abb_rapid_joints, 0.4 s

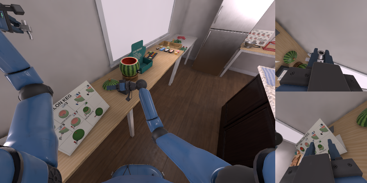R joints -23 33 93 59 -74 -7, 582 193 268, 15 96 -24, 75 -28 -60, 44. L joints 36 80 90 10 -110 77, 622 567 617, 78 37 -50, 53 3 85, 24. Torso joints 645. Base. Camera 110 0 713, 70 0 -72, 0 -100 0
T_ROB_R: MoveAbsJ [-22.6,33.1,92.9,58.8,-74.4,-7.0], vmax, fine, tool0;
T_ROB_R: g_MoveTo 44.3;
T_ROB_L: MoveAbsJ [36.2,80.1,89.7,10.0,-110.2,76.5], vmax, fine, tool0;
T_ROB_L: g_MoveTo 23.8;
Set_torso [645.4];
Set_base [0.0,0.0,0.0];

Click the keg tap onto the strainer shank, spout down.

T_ROB_L: g_MoveTo 11.4;
Set_base [65.4,-71.7,4.3];
